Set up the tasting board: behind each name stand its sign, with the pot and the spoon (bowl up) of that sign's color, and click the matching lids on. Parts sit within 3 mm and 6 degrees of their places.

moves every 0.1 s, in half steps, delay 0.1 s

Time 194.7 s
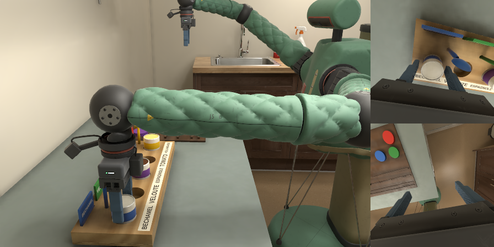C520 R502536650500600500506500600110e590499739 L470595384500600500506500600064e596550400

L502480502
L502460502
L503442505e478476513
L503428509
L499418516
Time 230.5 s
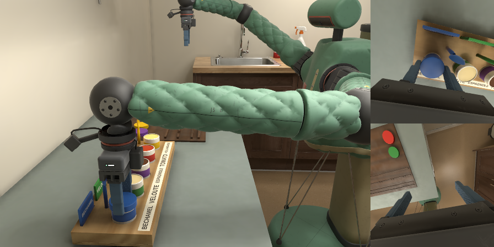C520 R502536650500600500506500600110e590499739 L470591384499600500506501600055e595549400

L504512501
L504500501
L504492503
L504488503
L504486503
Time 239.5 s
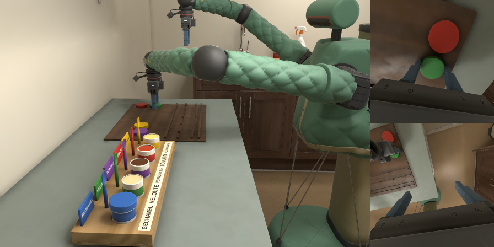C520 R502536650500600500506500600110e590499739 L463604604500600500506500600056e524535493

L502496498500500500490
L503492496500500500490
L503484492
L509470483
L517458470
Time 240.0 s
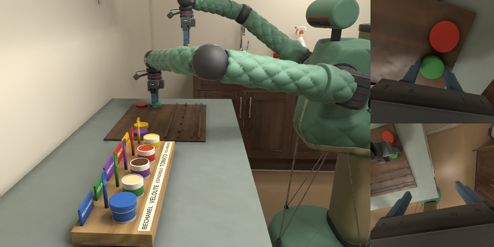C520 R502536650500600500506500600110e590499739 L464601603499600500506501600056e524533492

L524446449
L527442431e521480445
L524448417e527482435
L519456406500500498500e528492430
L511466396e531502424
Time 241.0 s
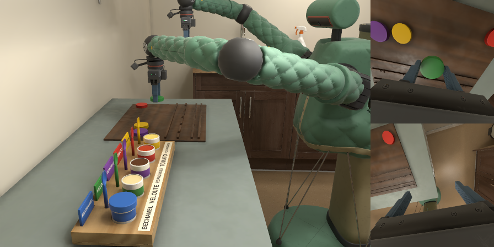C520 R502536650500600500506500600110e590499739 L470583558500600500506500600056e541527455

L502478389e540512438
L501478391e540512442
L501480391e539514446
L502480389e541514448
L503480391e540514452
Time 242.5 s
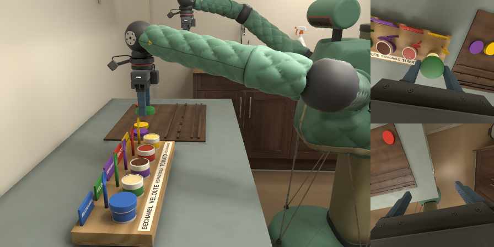C520 R502536650500600500506500600110e590499739 L471568468500600500506500600056e581535411

L501478391e523506485
L503478395e518504489
L502476397e513504492
L503478395e511504494
L503478393e505502497
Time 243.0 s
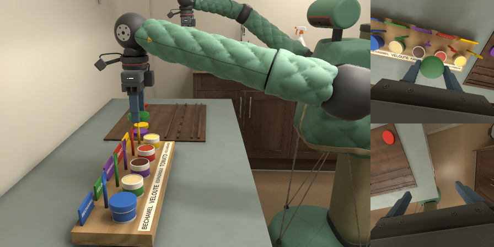C520 R502536650500600500506500600110e590499739 L471563438500600500506500600056e589537405

L503478395e504500499
L502482397
L502498411
L503518430
L501546454
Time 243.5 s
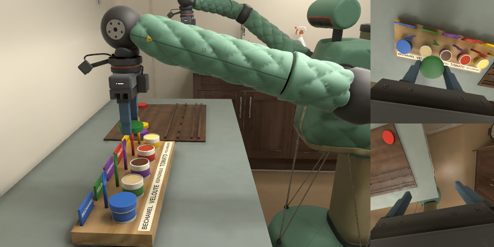C520 R502536650500600500506500600110e590499739 L471562409500600500506500600056e594539402

L502570476e501520496
L502584490
L502580498
L502566502
L502546502
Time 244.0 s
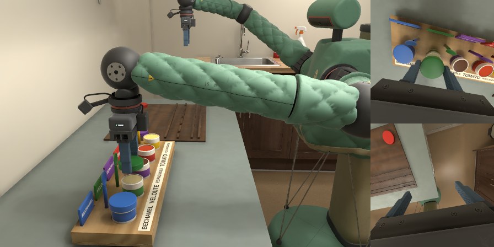C520 R502536650500600500506500600110e590499739 L471583405500600500506500600056e597546400

L504524503
L504506503
hold
hold
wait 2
L502496502
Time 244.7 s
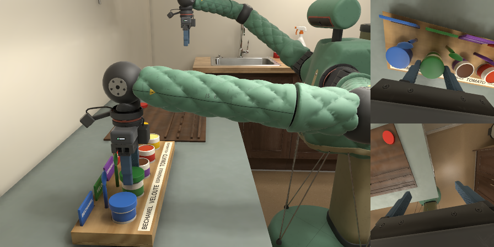C520 R502536650500600500506500600110e590499739 L471587405500600500506500600056e597548399

L501496506
L503494507
L503494505
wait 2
L502500502
L502504502
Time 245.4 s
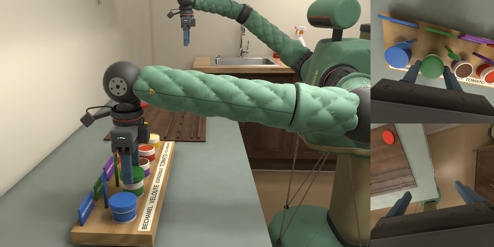C520 R502536650500600500506500600110e590499739 L471587406500600500506500600056e597548400

L502506502
L502508502
L502510500
L504514501e487496506
L504516503
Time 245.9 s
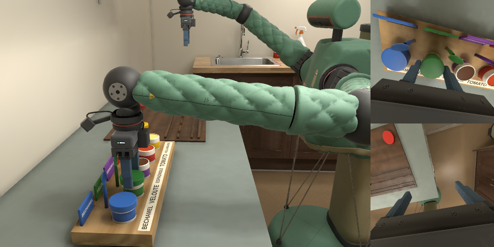C520 R502536650500600500506500600110e590499739 L471590406500600500506500600056e597549399

L502518502
L502522502
L502524502
hold
L502522500
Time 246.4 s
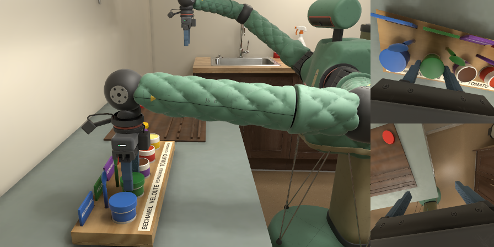C520 R502536650500600500506500600110e590499739 L471591406499600500506500600056e597548400

L504512501
L504502501
L504494503
L504488503
L504486503
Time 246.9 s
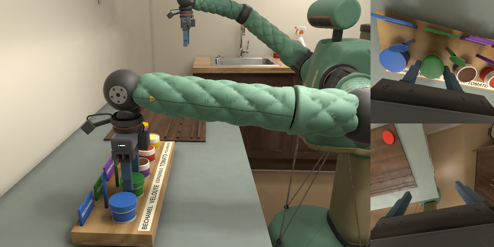C520 R501536649500600500506500600110e590499739 L471591406500600500506500600056e597548399

L504484503
hold
hold
L502496502
hold
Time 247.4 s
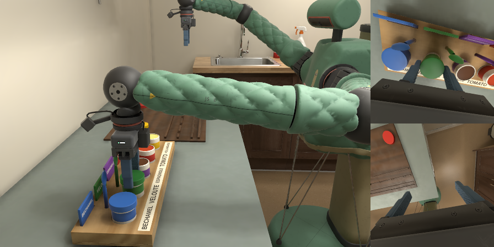C520 R502536650500600500506500600110e590499739 L471589406500600500506500600056e597548399

hold
hold
L504498503
L502502502
L502502502
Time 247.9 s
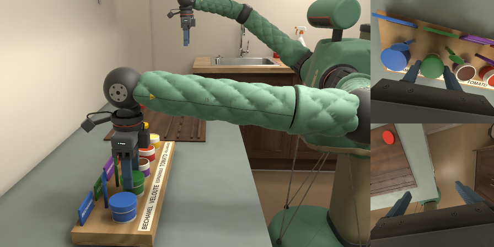C520 R502536650500600500506500600110e590499739 L471590406500600500506500600056e597548399

L502500502500500500514
hold
hold
hold
hold
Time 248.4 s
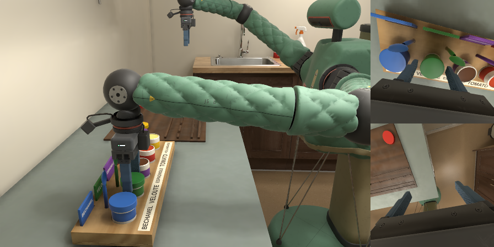C520 R502536650500600500506500600110e590499739 L471591406500600500506500600070e597548399

L502490500
L504480503
L503464509500502500500
L503450519500506500500
L502444539500508500500
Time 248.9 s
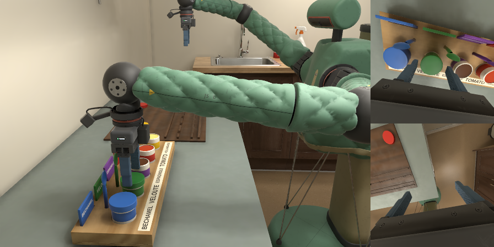C520 R502536650500600500506500600110e590499739 L471585407500600500508500600070e597547400

L503446559500508500503e477476515
L503456582500510500500
L504464598500512500500
L504472602500512500500
L503474606500512500500e466482521
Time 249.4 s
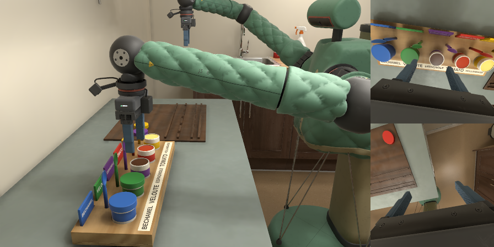C520 R502536650500600500506500600110e590499739 L471575427500600500517500599073e594543402

L503474606500512500500e466476523
L503472606500512500500
L503472604500510500500
L503474608502512500500
L503474608502512500500e454478533
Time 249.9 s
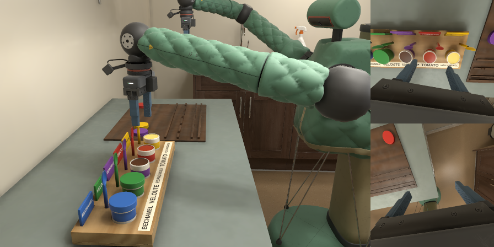C520 R502536650500600500506500600110e590499739 L471568458500600500529500596073e585537408

L503474604500512500500e452474537
L503476606500512500500e449476540
L499484603500512500500e447480542
L493502596500512500500e447488542
L488524587500512500500e445500542
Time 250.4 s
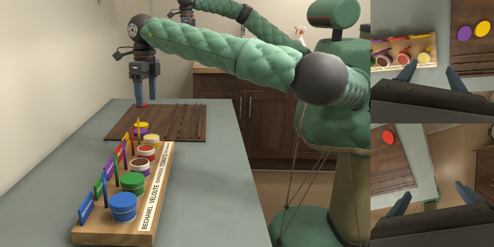C520 R502536650500600500506500600110e590499739 L470565486500600499539501592073e574531416

L481546578502512500500e445508542
L476562575502512500500e442514543
L472570570500512500500e442518545
L473572569500512500500e442520547
L475568565500510500500
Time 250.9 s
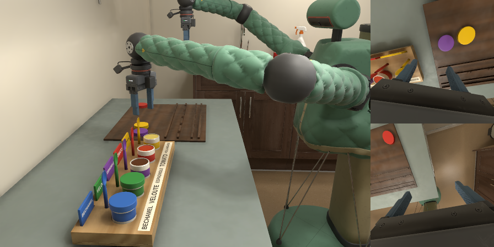C520 R502536650500600500506500600110e590499739 L463582506500600500549500587073e562534426

L478566559500510502500
L482554546502508502500
L489540533
L493522515500502500500
L499508506
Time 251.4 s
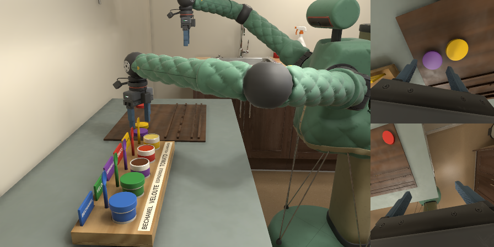C520 R502536650500600500506500600110e590499739 L458596517500600500554500584073e554539433

hold
hold
L502498500
hold
hold
hold
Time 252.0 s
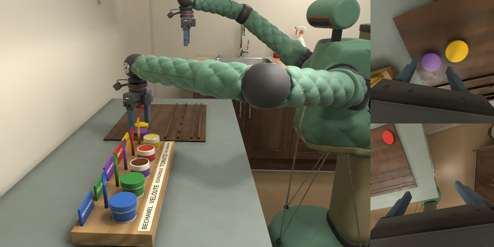C520 R502536650500600500506500600110e590499739 L458596517500600500555500584073e554539433

L502496498
hold
hold
hold
L502508500e490502511
L502518498
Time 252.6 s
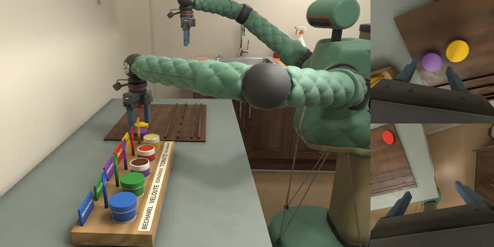C520 R502536650500600500506500600110e590499739 L458597517500600500555500584073e554539433

L502524498
L502524500
L502518500
L502510500
L502504500
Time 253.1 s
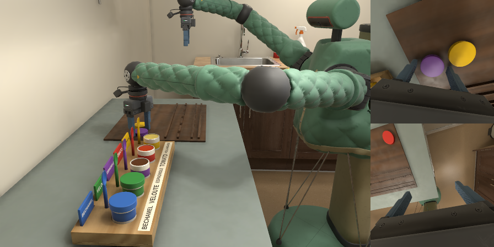C520 R502536650500600500506500600110e590499739 L458603516500600500555500584073e554541432

L502500502
L502498500500500500460
L502498500500500500460
L502498500500500500460
L502498500500500500490
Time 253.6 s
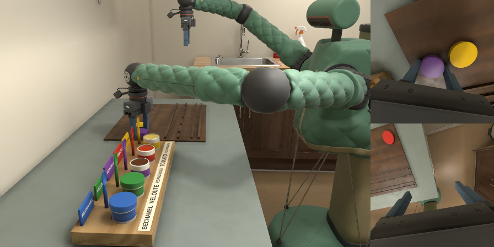C520 R502536650500600500506500600110e590499739 L458604516500600500555500584056e553542432

L502496500500500500490
L504492501500500500490
L506482501
L511464496500498500500
L518444489500496500500e507484497
L527424482500492500500e516474490
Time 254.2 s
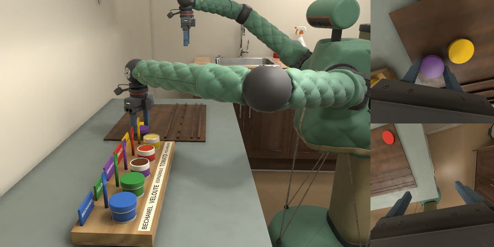C520 R502536650500600500506500600110e590499739 L460599516500600500554500584056e554541432

L536410477500490500500e523470485
L536412465500488500500e528476480
L532420451500488500500e528484478
L525438433500488500500e533492473
L517450418500488500500e535494471
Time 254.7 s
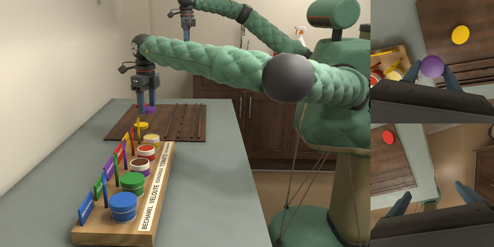C520 R502536650500600500506500600110e590499739 L468576503499600500544500590056e566533423

L511464405500488498500
L507468394500488500500
L507474394498488500500
L507472394498488500500e532506475
L506472398500488500500e530504478
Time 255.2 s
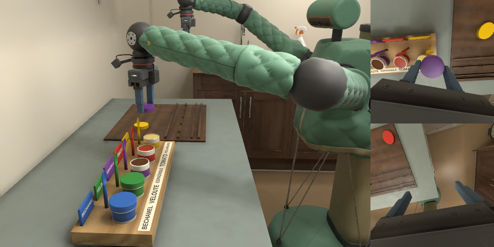C520 R502536649500600500506500600110e590499739 L470568475500600500533500594056e579535412

L505470395500488500500e529504480
L507472396498488500500e525506484
L507472396498488502500e518506487
L505474391498488500500e518506489
L506476398500488500500e513502492
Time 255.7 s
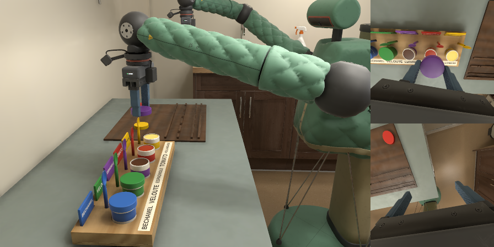C520 R502536650500600500506500600110e590499739 L471562449500600500523500597056e587536407

L506490410498488500500
L506512426498488502500
L503544454498488502500
L502570472500488500500
L502584490500490500500e499524496
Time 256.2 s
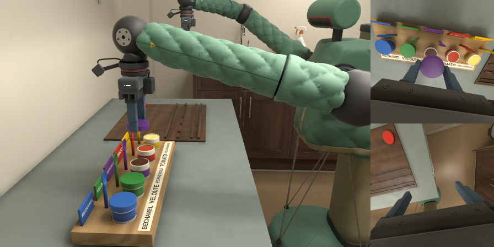C520 R502536650500600500506500600110e590499739 L472570428500600500511500599056e594541402

L502584498500490500500
L504566503500492500500
L501546504
L501522504500498502500
L502508502
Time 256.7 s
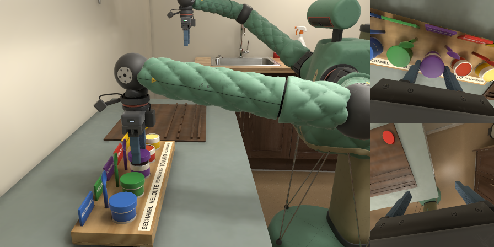C520 R502536650500600500506500600110e590499739 L472586427500600500505500600056e595546401

hold
hold
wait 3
L503496505
hold
L502494502
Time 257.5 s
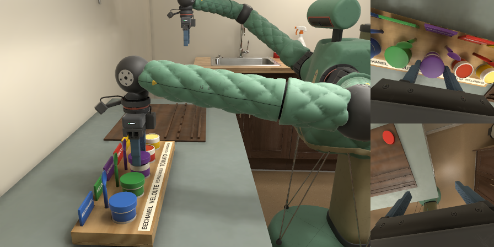C520 R502536650500600500506500600110e590499739 L472587428499600500505500600056e596546400

hold
hold
L504500503
L504504503
L504506501
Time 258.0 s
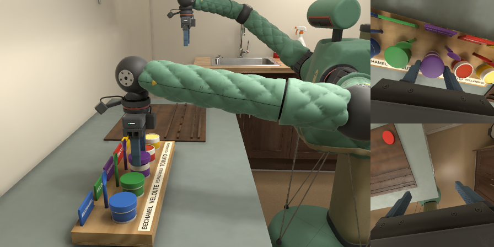C520 R502536650500600500506500600110e590499739 L472587428499600500505500600056e596547400

L504508501
L502510502
L502514502
L502518502
L502520500
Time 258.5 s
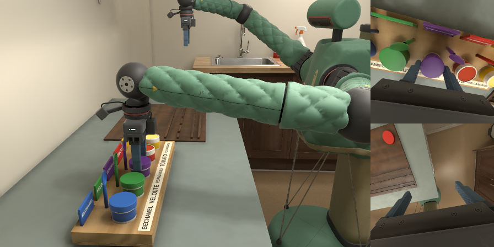C520 R502536650500600500506500600110e590499739 L472591428499600500505500600056e596548400

L502524500
L502524500
hold
hold
L504512501e491496505
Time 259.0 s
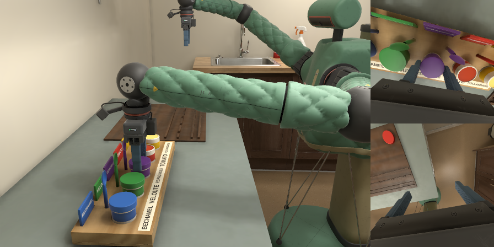C520 R502536650500600500506500600110e590499739 L472591428499600500505501600056e596548400

L504502501
L504494503
L504488503
L504486503
L504486503
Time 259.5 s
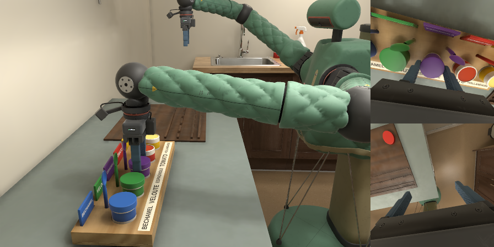C520 R501536649500600500506500600110e590499739 L472590428500600500505500600056e596547400

hold
hold
hold
L502500502
L502502502
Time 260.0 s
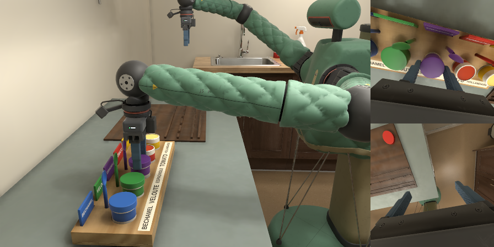C520 R502536650500600500506500600110e590499739 L472590428499600500505500600056e596547400

L504502501
L504498501500500500514
hold
L502496502
hold
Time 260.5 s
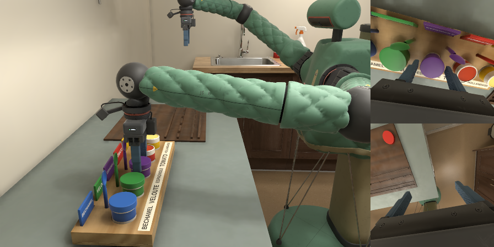C520 R502536650500600500506500600110e590499739 L472591428500600500505500600070e596547400

L502496502
L502488502
L502478502
L503458505
L502440511
L499434530e471474518
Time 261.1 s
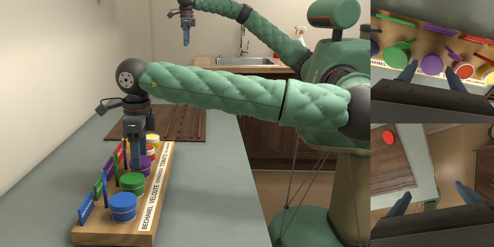C520 R502536650500600500506500600110e590499739 L472587428500600500505500600070e596546400

L496440552500500500503e464470523
L492454578e455474527
L489470595e451478530
L485480607e446482534
L486484611e443480537
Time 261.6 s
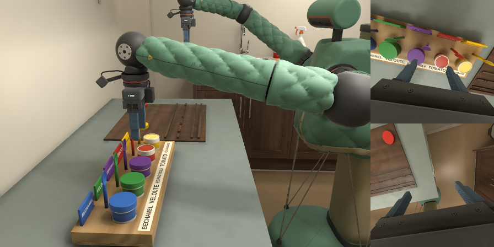C520 R502536650500600500506500600110e590499739 L470574444500600500505500600073e589540405

L488486613e441480541
L488486612e440482543
L486486611e437478549
L486486611
L486486611
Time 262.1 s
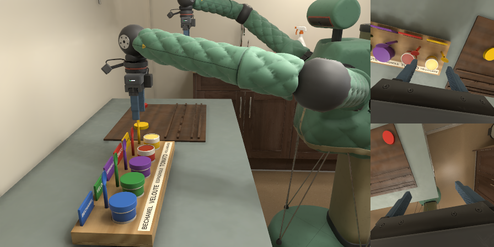C520 R502536650500600500506500600110e590499739 L466571474500600500505500600073e576534414

L488486610e438480557
L488486612e437480561
L486484609e437482565
L486486613e436482571
L488486613e438484573
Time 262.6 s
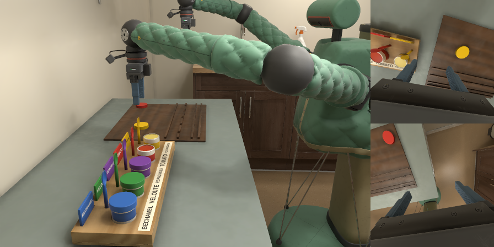C520 R502536650500600500506500600110e590499739 L461567507500600500505500600073e559527432

L486486609e437488577
L486486611e438486581
L486486613e440488585
L486486613e441490590
L486488609e445492590
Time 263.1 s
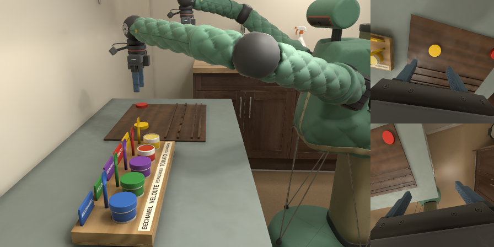C520 R502536650500600500506500600110e590499739 L457565535500600500505500600073e548522447

L488488610e448492593
L489490608e450496595
L487494607e451500600
L488510601e456508594
L489528595e457518590
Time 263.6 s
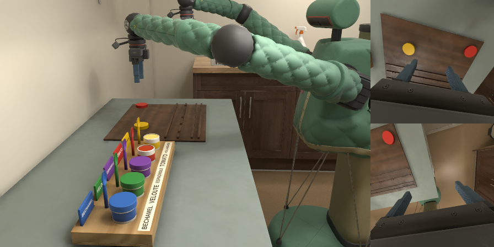C520 R502536650500600500506500600110e590499739 L452563565500600500505500600073e536519470

L488548587e461530581
L489562581e461538579
L491572580500502500500e465542577
L491574580
L492570574
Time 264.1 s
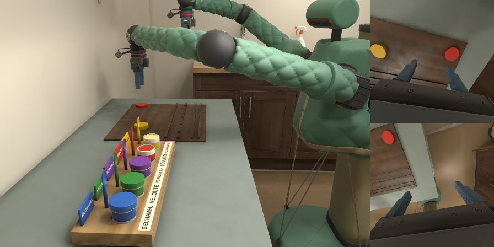C520 R502536650500600500506500600110e590499739 L449577589500600500505500600073e527524490

L491568567
L494554552
L496542538e486530550
L499526520
L501510506
